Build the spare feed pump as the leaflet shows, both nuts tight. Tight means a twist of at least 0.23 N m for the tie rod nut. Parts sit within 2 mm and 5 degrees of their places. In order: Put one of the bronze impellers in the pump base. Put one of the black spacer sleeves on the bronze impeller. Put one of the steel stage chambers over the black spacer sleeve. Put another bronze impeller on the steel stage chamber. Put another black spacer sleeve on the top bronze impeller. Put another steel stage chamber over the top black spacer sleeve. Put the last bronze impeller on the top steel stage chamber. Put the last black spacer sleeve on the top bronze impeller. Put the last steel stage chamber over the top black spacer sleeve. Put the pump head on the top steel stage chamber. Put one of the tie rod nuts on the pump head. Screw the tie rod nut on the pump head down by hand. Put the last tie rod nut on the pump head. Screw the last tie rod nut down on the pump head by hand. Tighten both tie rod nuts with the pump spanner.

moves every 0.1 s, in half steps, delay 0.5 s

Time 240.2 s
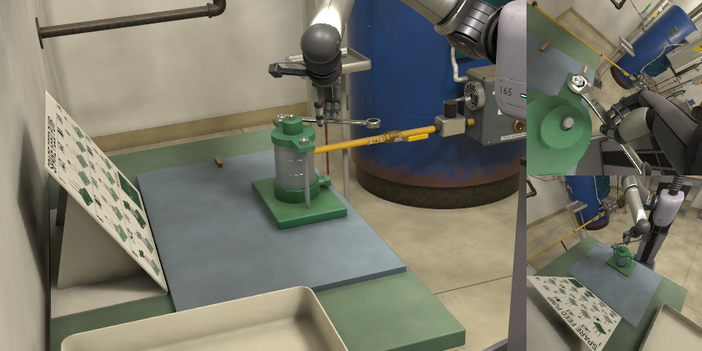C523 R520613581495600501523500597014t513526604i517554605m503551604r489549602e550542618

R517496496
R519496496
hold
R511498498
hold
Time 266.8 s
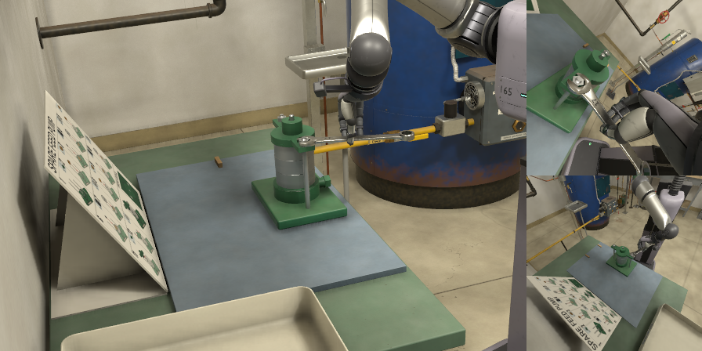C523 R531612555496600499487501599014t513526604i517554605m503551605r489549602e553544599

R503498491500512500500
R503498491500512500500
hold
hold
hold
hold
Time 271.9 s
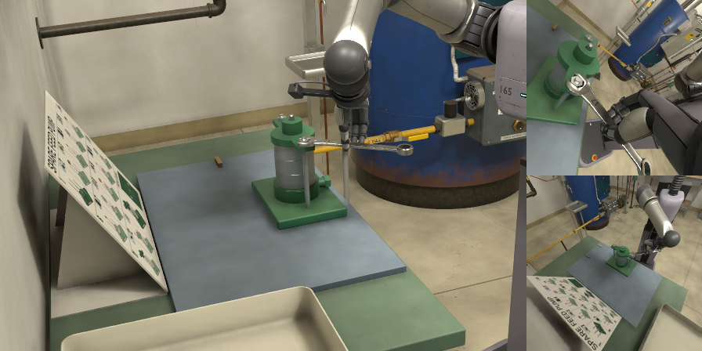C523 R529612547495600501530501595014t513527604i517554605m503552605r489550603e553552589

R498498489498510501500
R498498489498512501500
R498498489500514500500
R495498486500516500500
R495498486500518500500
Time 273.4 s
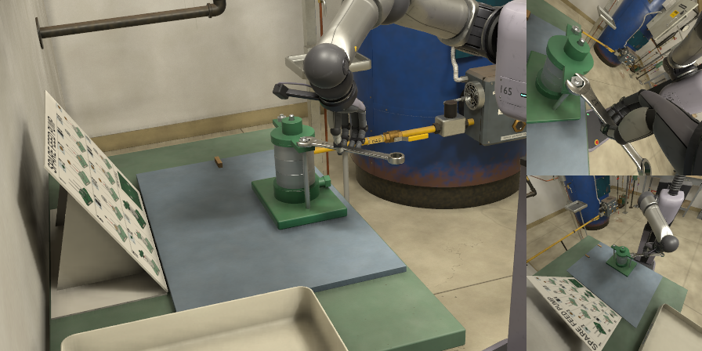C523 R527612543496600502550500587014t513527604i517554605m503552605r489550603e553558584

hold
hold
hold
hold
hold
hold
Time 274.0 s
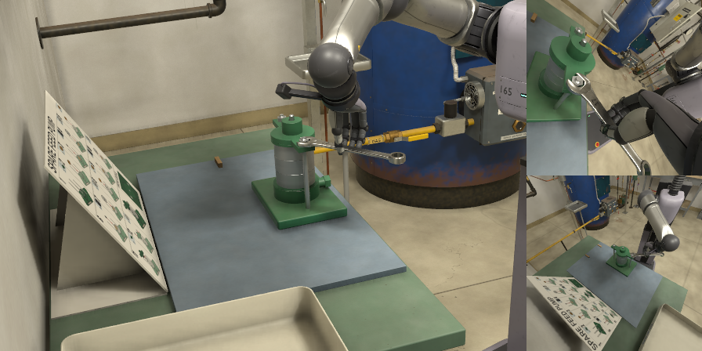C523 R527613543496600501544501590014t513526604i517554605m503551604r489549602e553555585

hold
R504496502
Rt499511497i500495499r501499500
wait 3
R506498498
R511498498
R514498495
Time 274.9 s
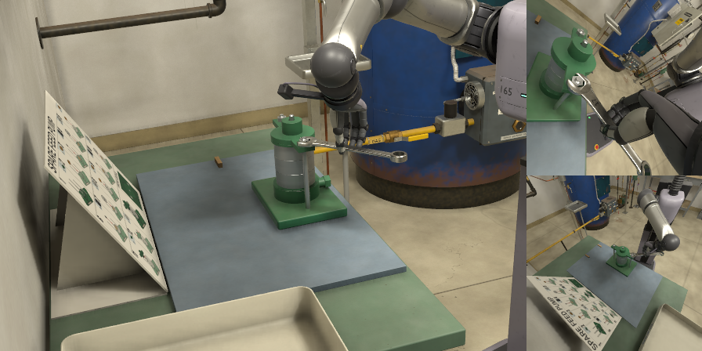C523 R527612544496600501542501591014t513526604i517554605m503551604r490549603e553555586

R517498496
R517498496
R518498495
R518496495
R518496495
R517498496
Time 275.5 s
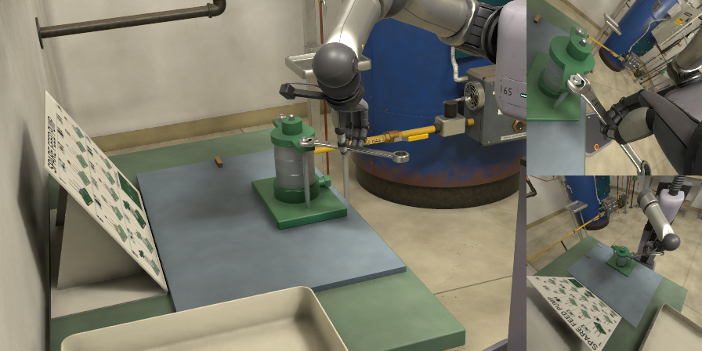C523 R529613544496600501542501591014t512526604i517554605m503551604r490549603e553555586

hold
R506498498
hold
hold
R503498501
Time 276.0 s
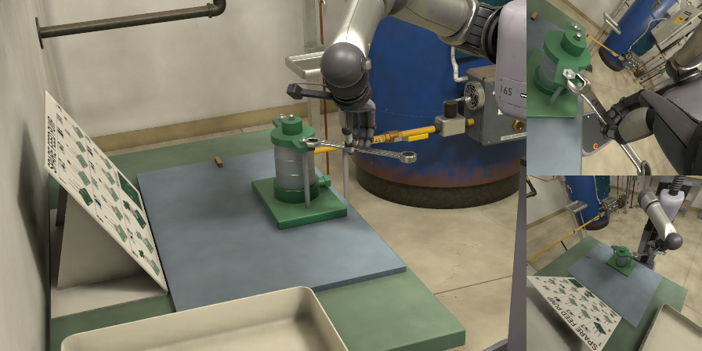C523 R532612542496600501542501591014t512526604i517554605m503551604r490549603e553554585

hold
R503484501500498500500
R501466502500494500500
R492444513500486500500
R481426525500478500500
R461430549500470500500e507454539
R441448570500462500500e507450549
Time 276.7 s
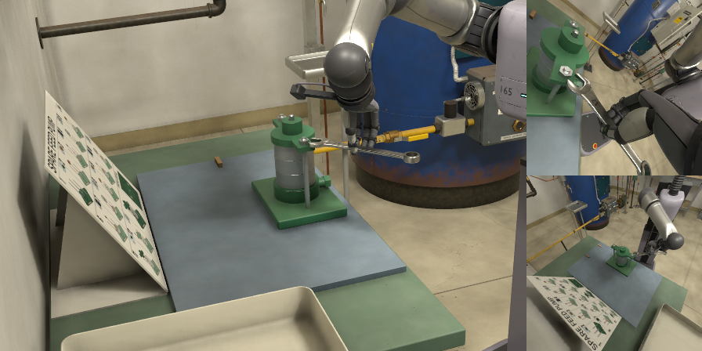C523 R532612542496600501542501591014t512526604i517554605m503551604r490549603e554554585

R426470587499458498500e508448558
R416484597499456498500e501456565
R412492602499456498500e494468572
R412496604500456500500
R413502606500456500500
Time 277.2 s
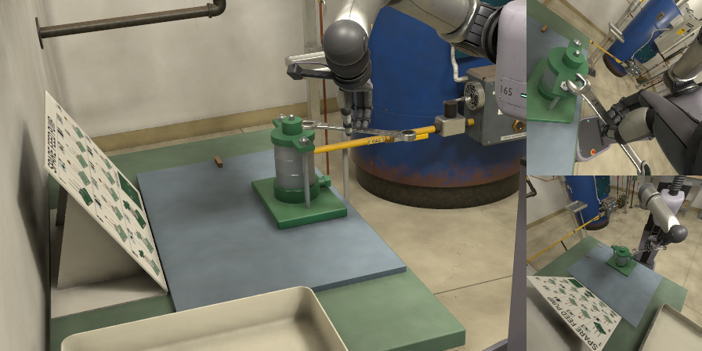C523 R527601548496600501528501596014t512526604i517554605m503551604r490549603e555547591

R415508607500456500500
R420518606500458500500
R425528607500460500500
R434542606500470500500
R443554605501480502500
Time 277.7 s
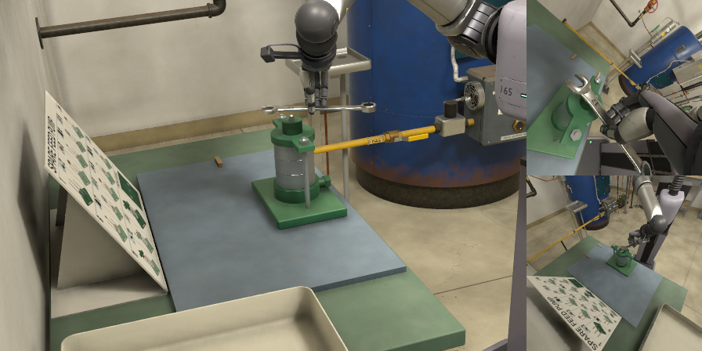C523 R509599568497600499497501600014t512526604i517554605m503551604r490549603e553540605

R452566603501486502500
R458576602501490502500
R464582600500492500500
R469586599500494500500
R470588598500494500500t501511497r499498499
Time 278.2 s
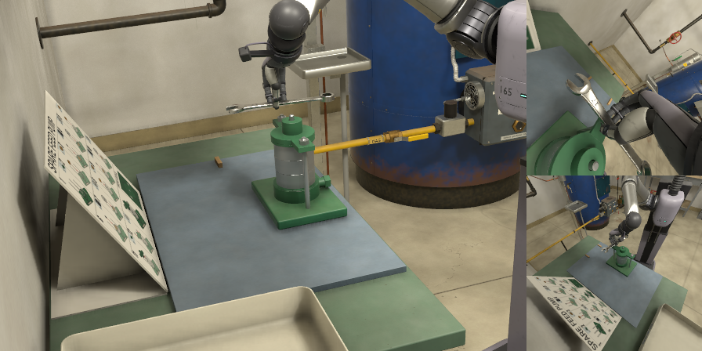C523 R495605588498600497474502597014t512526604i517554605m503551604r490549603e550542622

R472588597500494500500
R472588597500492500500
R470586598501492502500
R471582592
R474576586501494502500
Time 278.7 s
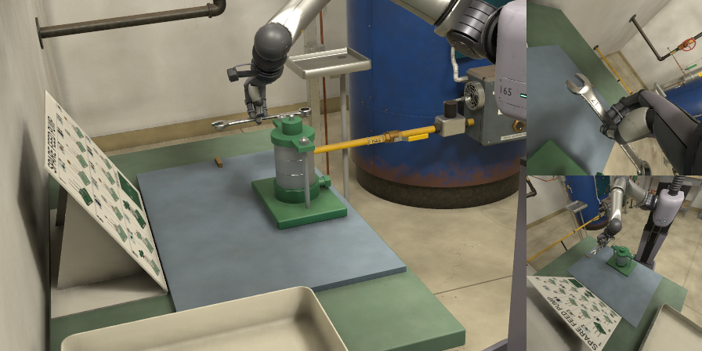C523 R485623610498600497467502595014t513526604i517554605m503551604r490549603e547549635

R481562564
R492548537
R497532514500498500500
R501520502
R502510499
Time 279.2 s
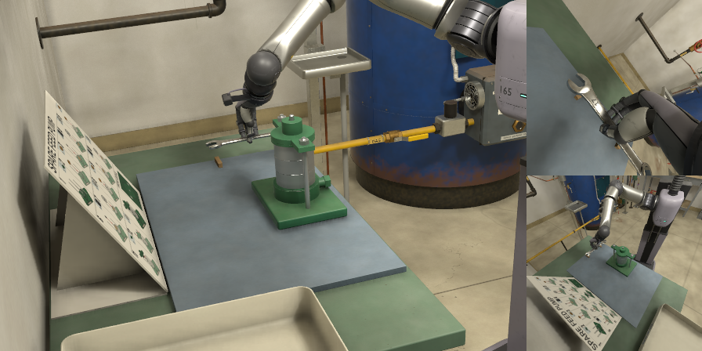C523 R479639628498600498463501593014t513526604i517554605m503551604r489549602e545558643

hold
Rt499511496m501496498r501500500
hold
hold
hold
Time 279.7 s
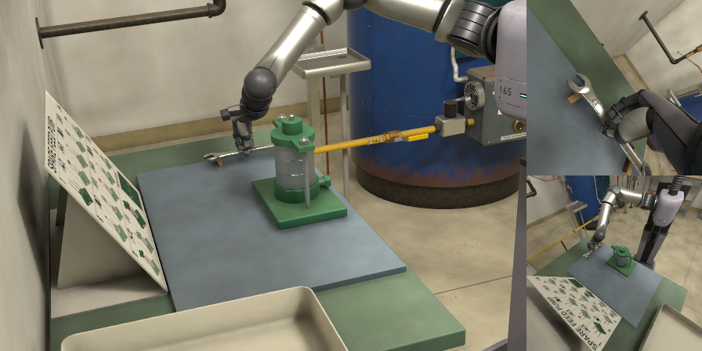C523 R477648634498600498462501592014t513526604i517554605m503551604r489549602e543562644

hold
hold
hold
Rt499507498i500496499m500497499
R502496499t500502500i500499500m500499500r500499500
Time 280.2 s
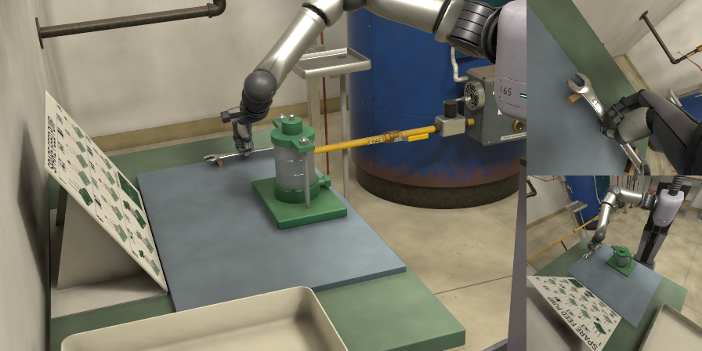C523 R477648634498600498462501592014t513526604i517554605m503551604r490550603e543562644

Rt500499500i500501500m500501500r500501500
Rt500498500i500503500m500503500r500503500
Rt500497500i500504500m500504500r500504500
R503496498t500495500i500505500m500506500r500507500
Rt500492500i500507500m500509500r500509500
Rr500509499
R502498499t500495500r500507499
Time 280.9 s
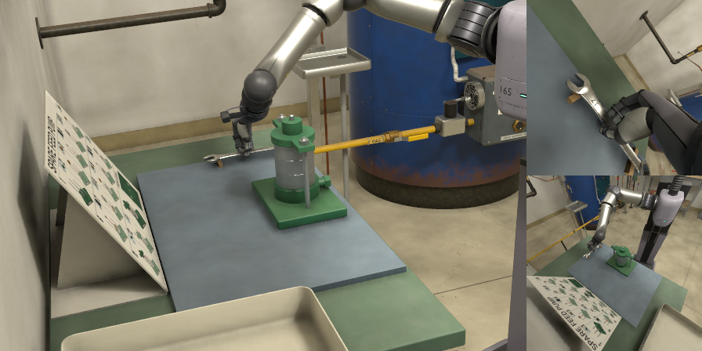C523 R477648634498600498462501592017t513524604i517555605m503553605r490551603e543562643

hold
Rr500502500
hold
R502492499
R502476499
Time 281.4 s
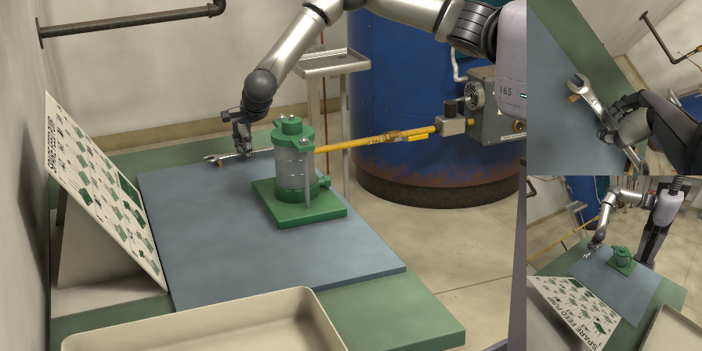C523 R477648634498600498462501592034t513516604i517563605m503563605r490562602e543562644

R502454499
R502426499
R502400499
R504382499
R504376499
R504380499
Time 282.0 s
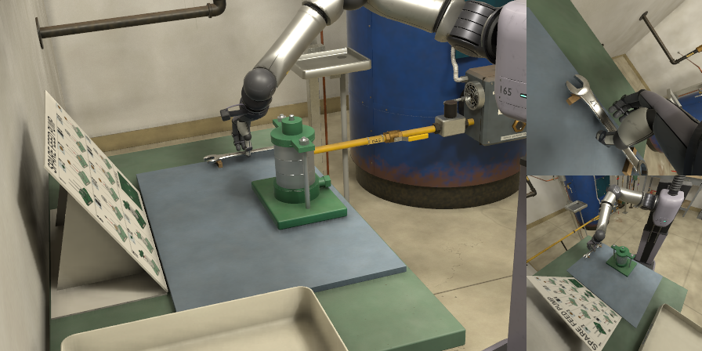C523 R477645634498600498462501592036t513515604i517563605m503563605r490564602e544561644

R503392501
R502412499
R502432499
R502458499
hold
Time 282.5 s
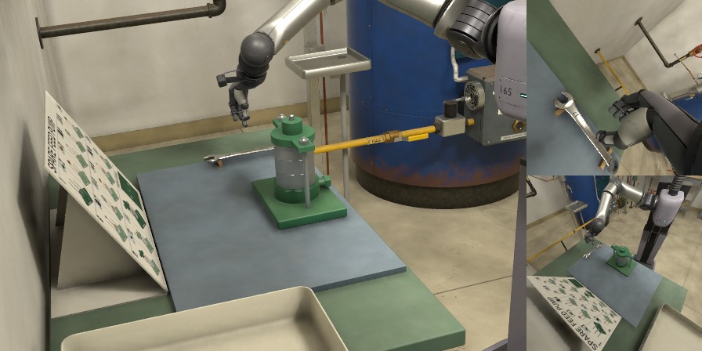C523 R477623634498600498462501592036t513515604i517563605m503563605r490564602e550552648

hold
hold
hold
hold
hold
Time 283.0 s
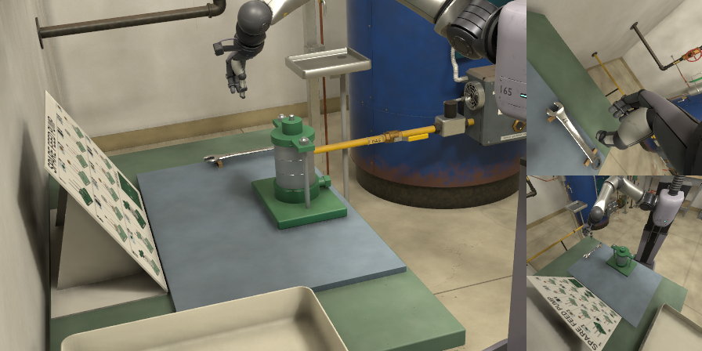C523 R477611634498600498462502592036t513515604i517563605m503563605r490564602e552548649

hold
hold
hold
hold
hold
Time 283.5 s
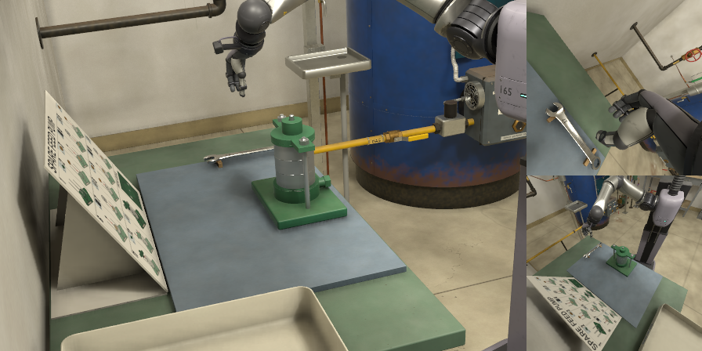C523 R477611634498600498462501592036t513515604i517563605m503563605r490564602e552548649

hold
hold
hold
hold
hold
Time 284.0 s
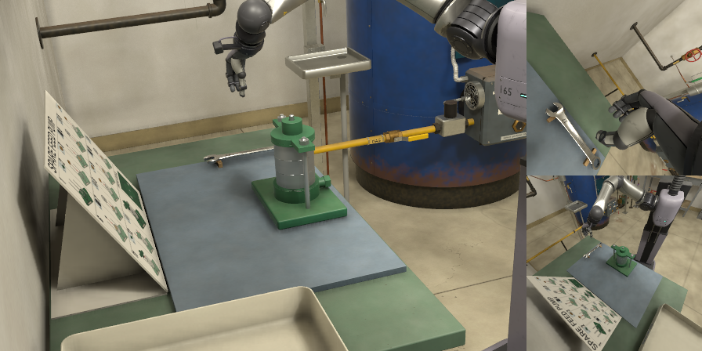C523 R477611634498600498462501592036t513515604i517563605m503563605r490564602e552548649

done
